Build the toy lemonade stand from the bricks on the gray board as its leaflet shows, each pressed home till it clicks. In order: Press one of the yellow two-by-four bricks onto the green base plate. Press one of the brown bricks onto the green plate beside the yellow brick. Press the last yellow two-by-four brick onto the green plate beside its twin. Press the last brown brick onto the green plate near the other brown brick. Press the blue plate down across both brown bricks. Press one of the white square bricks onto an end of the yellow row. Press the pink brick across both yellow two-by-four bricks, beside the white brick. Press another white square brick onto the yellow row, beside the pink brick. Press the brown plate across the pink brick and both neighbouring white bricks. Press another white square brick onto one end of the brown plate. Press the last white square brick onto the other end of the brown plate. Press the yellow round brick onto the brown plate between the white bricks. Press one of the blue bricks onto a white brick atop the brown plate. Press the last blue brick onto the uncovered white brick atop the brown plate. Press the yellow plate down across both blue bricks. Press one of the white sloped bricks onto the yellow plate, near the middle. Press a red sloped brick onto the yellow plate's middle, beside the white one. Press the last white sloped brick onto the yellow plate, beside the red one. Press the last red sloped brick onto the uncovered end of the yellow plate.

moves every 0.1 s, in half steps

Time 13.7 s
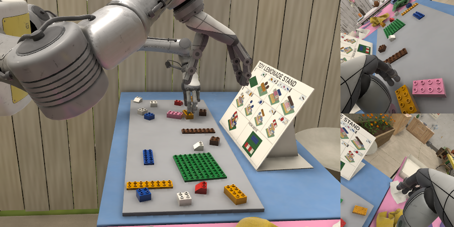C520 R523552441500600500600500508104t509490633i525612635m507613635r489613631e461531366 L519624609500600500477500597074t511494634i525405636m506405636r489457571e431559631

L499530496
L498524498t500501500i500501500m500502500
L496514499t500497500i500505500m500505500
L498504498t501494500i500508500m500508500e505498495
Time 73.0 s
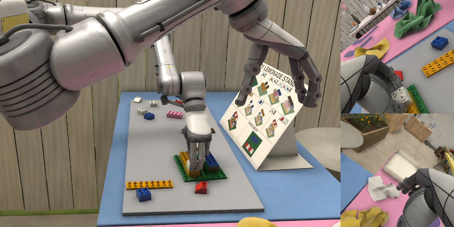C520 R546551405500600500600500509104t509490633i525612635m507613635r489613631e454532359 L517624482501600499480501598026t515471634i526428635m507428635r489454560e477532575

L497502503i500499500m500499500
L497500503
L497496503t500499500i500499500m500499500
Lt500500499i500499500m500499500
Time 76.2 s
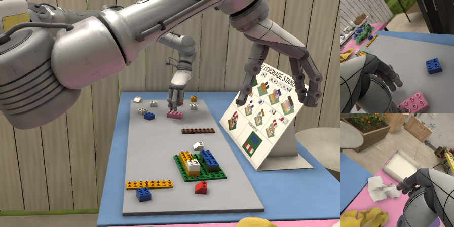C520 R546551406500600500600500509104t509490633i525612635m507613635r489613631e453532359 L505622604500600499530501595042t514478634i526420635m507420635r489457571e437537630

L495512524502502502500
R498498498 L498504509
hold
hold
hold
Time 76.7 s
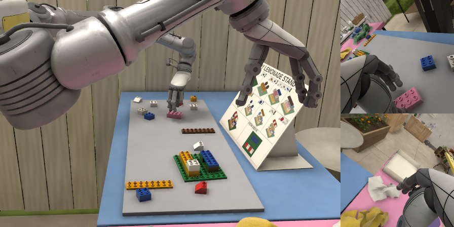C520 R546551406500600500600500509104t509490633i525612635m507613635r489613631e453532359 L505624606500600500531500595042t514478634i526420635m507420635r489457571e438539630

hold
hold
L500498498
hold
L500498498
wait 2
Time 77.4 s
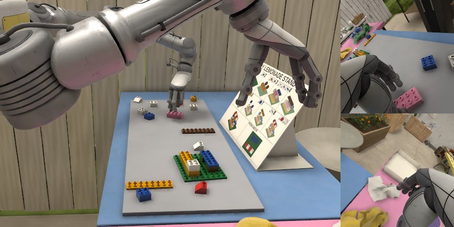C520 R546551406500600500600500509104t509490633i525612635m507613635r489613631e453532359 L506624606500600500531500595042t514478634i526420635m507420635r489457571e438539630

L498512498
L496526499
L496530501
L498524500t500499500i500502500m500502500
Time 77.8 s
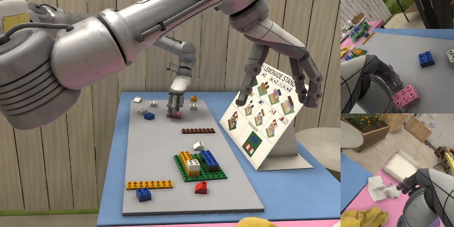C520 R546551406500600500600500509104t509490633i525612635m507613635r489613631e453532359 L505629606500600500531500595042t514478634i526421635m507420635r489457571e439541629

L498514498t501495500i500505500m500505500
L498506500t501492500i500508500m500509500
Lt502490500i500510500m500510500
Lt501491500i500505500m500505500
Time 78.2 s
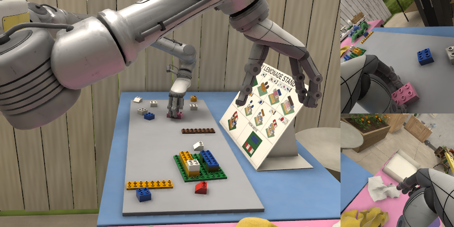C520 R546551406500600500600500509104t509490633i525612635m507613635r489613631e453532359 L506630606500600500531500595029t515472634i526427636m507427636r489457571e439543629

Lt500495499i499503499m500503499
Lt501482494i498509497m499509496r500499498
L498496498t503470489i498515495m499515493r500500497
L497484488500494498500t503466487i498517495m499516493r500500497
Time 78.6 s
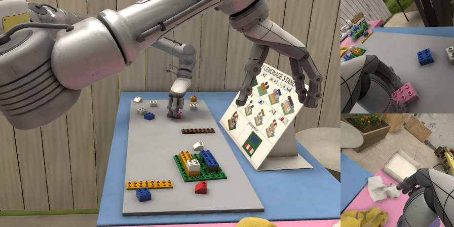C520 R546551406500600500600500508104t509490633i525612635m507613635r489613631e453532359 L506630606500600500530500595026t515471634i526429635m507429635r489457569e439543629

L500472473500486498500t504466487i498519494m499518493r500500497
L503470446500472500500t503466487r500500497e492476508
L505474421500460500500t503466487r500500497e490470508
L507478402500448500500t503466486i497518494r500499497e490470508
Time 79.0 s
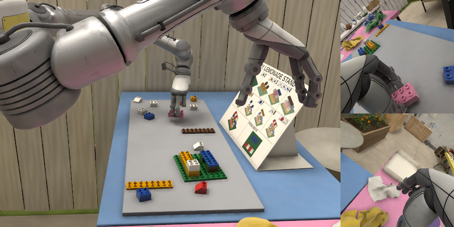C520 R546551406500600500600500508104t509490633i525612635m507613635r489613631e453532359 L507625595500600501511499599026t515471634i526429635m507429635r489457565e436537631

L507480392500442498500t503466486i497517494r500499497e493468506
L506484386498438498500t503466487r500499497e503464497
L509482390498440498500t503466487e514458489
L506486405498450498500t503466487r500499498e526460480
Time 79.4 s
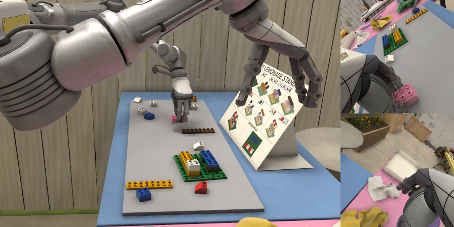C520 R546551406500600500600500508104t509490633i525612635m507613635r489613631e453532359 L509621569499600501462498593026t515471634i526429635m507429636r489455561e436528631

L505488421497458497500t503466487e528462478
L503492430499464496500t503467487r500498499e518496488
L499492422500462498500t503467487e506556501
Re507504505 L501494412498456498500t503467488m499517493e506596501
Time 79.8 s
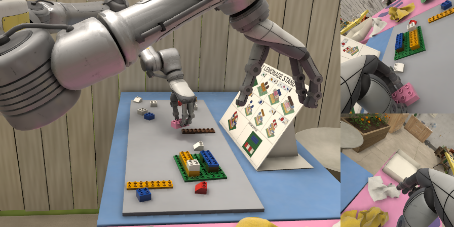C520 R546552405500600500600500509104t509490633i525612635m507613635r489613631e453532359 L510620552498600501437498577026t515471634i526429635m507429636r489453560e440528629

L507494408497450497500t503467488
L511490399499444496500t503467488
L510490389499440496500t503467488
L509492383499438496500t503467488
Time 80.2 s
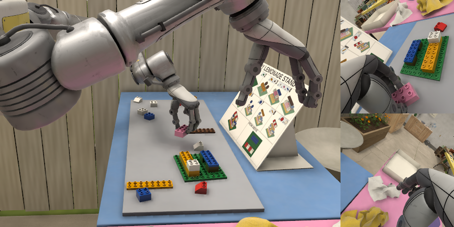C520 R546551406500600500600500508104t509490633i525612635m507613635r489613631e453532359 L512618529499600500410499544026t515471634i526429635m507429635r489453560e447548621

L509494383501436496500t503467488i498517495e583570392
L510494385502438498500t503467488e585554373
L510496387502440498500t502467488e576550360
L508502398502446498500t502467488m499516493e562542362
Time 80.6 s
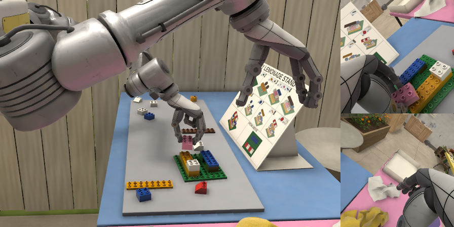C520 R546552405500600500600500509104t509490633i525612635m507613635r489613631e453532359 L514618505499600499400499500026t515471634i526429636m507429636r489453560e464561596

L504508415502454498500t502468488i497516494e547520379
L501514447502470498500t502469488e529510416
L501516475502486500500t502469488
L498510492500494500500t502467488m500516493
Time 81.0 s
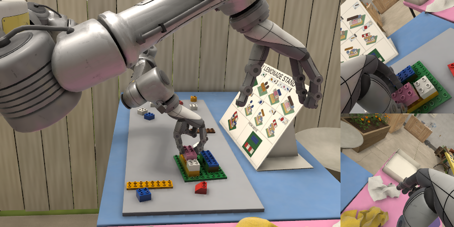C520 R546552405500600500600500509104t509490633i525612635m507613635r489613631e454532359 L515621495499600500402499481026t515471634i525429635m506429635r489453560e470565578

L498502500t502466487i499517495
Lt502466487m500517493
Lt502466487
Lt502466487
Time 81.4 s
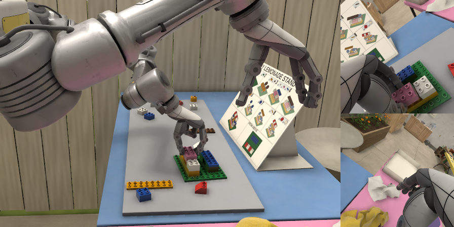C520 R546551405500600500600500509104t509490633i525612635m507613635r489613631e453532359 L515621494500600500402500480026t515471634i526429635m507429636r489453560e470566577

L500500498500502498500t502467487i497517494
L499500496t502467488m499517493
L497502497t502468488m499516493
L498504498t502467488
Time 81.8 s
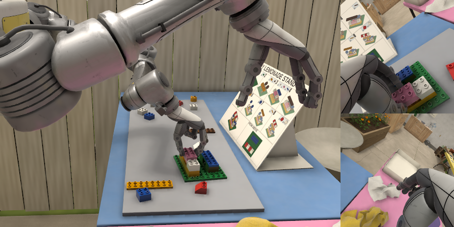C520 R546551405500600500600500508104t509490633i525612635m507613635r489613631e453532359 L515622494500600500402500481026t515471634i526429635m507429635r489453560e470566576

L498504500t502467488i498516495
L498504502t502467488
L498506502t502467488
L498506500t501467488
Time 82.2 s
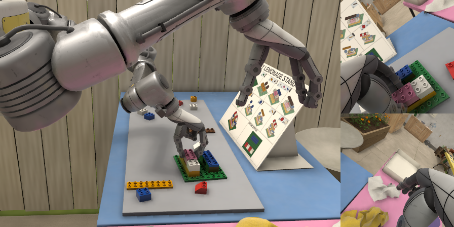C520 R546551405500600500600500509104t509490633i525612635m507613635r489613631e453532359 L515623494500600500402500481026t515471634i526429635m507429635r489453560e470567576

Lt501468488
Lt501468488
Lt501468488
Lt501467487
L498504502t501467487
L498512502t501467487
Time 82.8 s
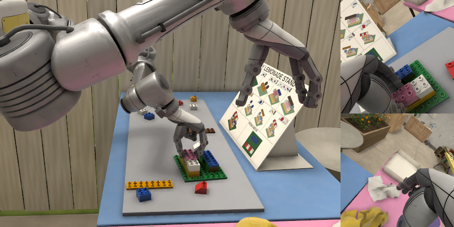C520 R546551405500600500600500509104t509490633i525612635m507613635r489613631e454532359 L515623494501600500402500481026t515471634i526429635m507429635r489453560e470567576

L498520502t501467487
L498524502t502467487i497517494
L498528502t502466487
Lt504465487m499516493
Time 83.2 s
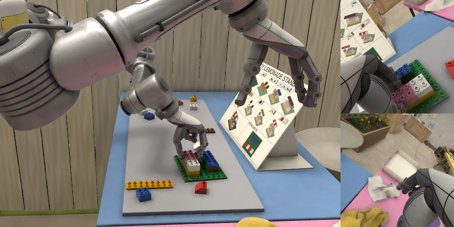C520 R546551405500600500600500509104t509490633i525612635m507613635r489613631e454532359 L515625493501600500402501481025t515472634i525430635m507430635r489453560e470568576

L497520503t502475493i499512497m499512496
L497512503t501492498i500503499m500503499
L497504503t500501500i500499500m500499500
L496500501
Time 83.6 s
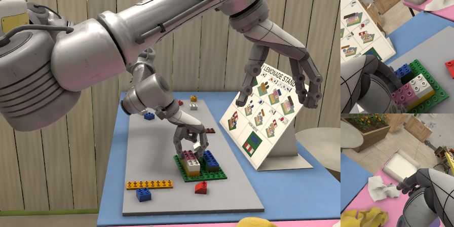C520 R546552405500600500600500508104t509490633i525612635m507613635r489613631e454532359 L515625493500600500402500481028t515473634i525429635m507429635r489453560e470568576

L496496501i500499500m500499500
L497494503t500500499
L497494503t500502500i500497500m500497500
Lt499506500i500493500m500492500r500502504
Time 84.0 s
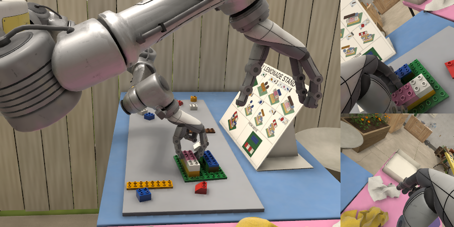C520 R546551405500600500600500508104t509490633i525612635m507613635r489613631e453532359 L515624493500600500402500481032t515474633i525427635m507427635r489453560e470568576

Lr500501505
Lt500503500m500496500r500501506
Lr500501506
Lt500499500r500501505
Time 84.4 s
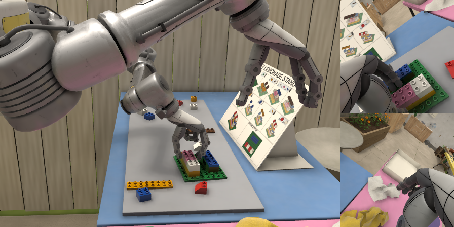C520 R546551405500600500600500508104t509490633i525612635m507613635r489613631e453532359 L515624493500600500402500481043t514479634i525421635m507420635r489455566e470568576

L499498504r500501504
Lr500501502
hold
hold
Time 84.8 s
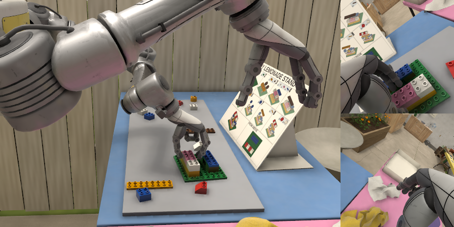C520 R546551405500600500600500509104t509490633i525612635m507613635r489613631e453532359 L515624494500600500402500481042t514478634i525421635m507420635r489457571e470568577

L495482507e505484505
L493464516
L488460546500502500500
L481466580
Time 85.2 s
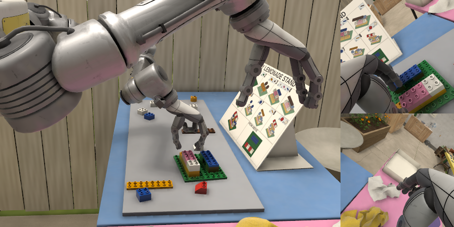C520 R546552405500600500600500509104t509490633i525612635m507613635r489613631e454532359 L514618501501600500402501482042t514478634i525421635m507420635r489457571e469564582

L472476606e462480598
L469486621e450474609
L468494626500502502500e439472612
L468498626e427476608
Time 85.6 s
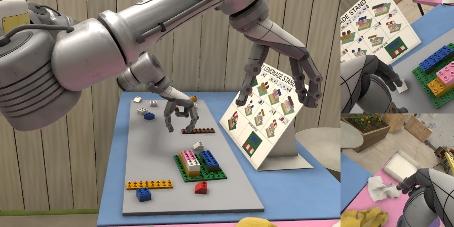C520 R546551406500600500600500509104t509490633i525612635m507613635r489613631e453532359 L508615527501600500401501483042t514478634i525421635m507420635r489457571e459559606

L471498627e418472604
L471500627e411468597
L469504628e403464591
L468504626500502500500e399456582
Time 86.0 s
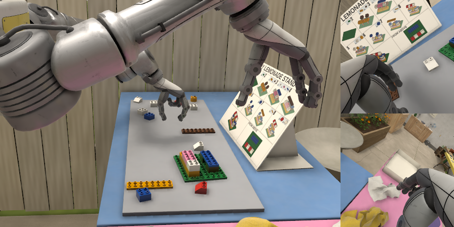C520 R546551405500600500600500509104t509490633i525612635m507613635r489613631e453532359 L501615555500600500401500483042t514478634i525421635m507420635r489457571e439552628

L468504626
L468504626
L468506626
L470506625500500500500
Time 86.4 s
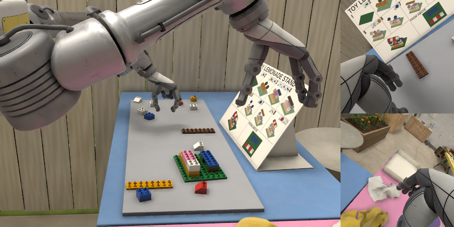C520 R546551406500600500600500509104t509490633i525612635m507613635r489613631e453532359 L495617582500600500401500484042t514478634i525421635m507420635r489457571e415541641

L470506623500502500500e413440525
L470506625
L470506625
L468508624500500500500
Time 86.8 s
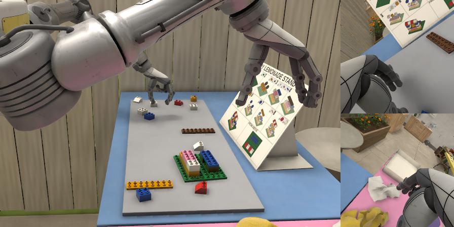C520 R546551406500600500600500509104t509490633i525612635m507613635r489613631e454533359 L489619610500600500401500485042t514478634i525421635m507420635r489457571e396529646

L468510624
L469510621
L473510610500502500500
L477512593
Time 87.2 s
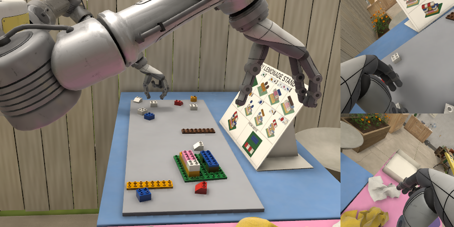C520 R546551406500600500600500509104t509490633i525612635m507613635r489613631e454533359 L483621635500600500401500487042t514478634i525421635m507420635r489457571e386521646

L483514563502500500500
L489512535
L495506513
L497500503
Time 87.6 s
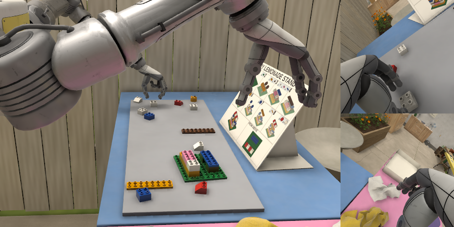C520 R546551406500600500600500509104t509490633i525612635m507613635r489613631e454533359 L481623642500600500401500487042t514478634i525421635m507420635r489457571e384521646

hold
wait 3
L499500496
hold
L497498497
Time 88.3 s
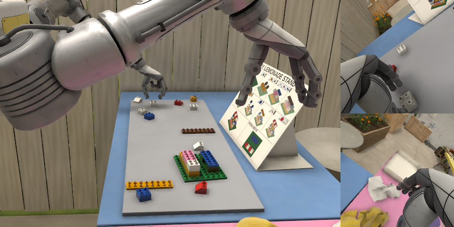C520 R546551406500600500600500509104t509490633i525612635m507613635r489613631e454533359 L481624642500600500401500487042t514478634i525421635m507420635r489457571e384522646

hold
hold
hold
L498514498
L498528498
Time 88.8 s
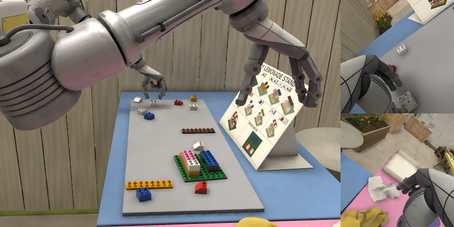C520 R546551406500600500600500509104t509490633i525612635m507613635r489613631e454533359 L481625642500600500401500486042t514478634i525421635m507420635r489457571e385522646

L498530500
L498524500i500501500m500501500
L498514498t501496500i500504500m500504500
L498506498t501492500i500508500m500508500
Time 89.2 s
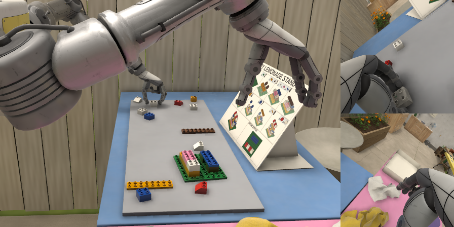C520 R546551406500600500600500509104t509490633i525612635m507613635r489613631e454533359 L481630642500600500401500486040t514478634i525422635m507422635r489457571e386527647

L500500498t502490500i500510500m500510500
Lt501491500i500509500m500509500
Lt500497499i500501499m499501499
Lt501483495i499506497m499506496r500500498
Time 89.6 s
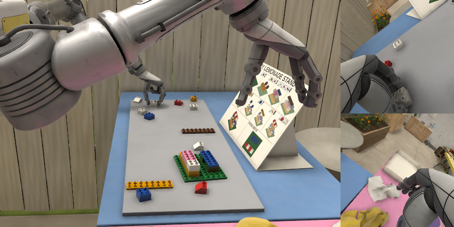C520 R546551406500600500600500509104t509490633i525612635m507613635r489613631e454533359 L481631642500600500401500486028t515473634i526429636m507429636r489457571e386527647

L498496498t503470489i498513495m499512494r500500497
L500482492t503467488i498516495m499515494r500500497
L502468479t503468488i498517495m499516494r500500497
L509466449t503469488r500500497
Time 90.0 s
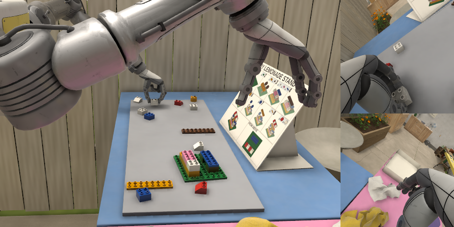C520 R546551406500600500600500508104t509490633i525612635m507613635r489613631e454533359 L482628641500600500401500486026t515470633i526428635m506428634r489457568e386525647

L516470417t503468488r500500497e518496500
L522476393500498500500t503468488r500499497e536510498
L527482379t503468488r500499497
L528488375t503468488r500499497
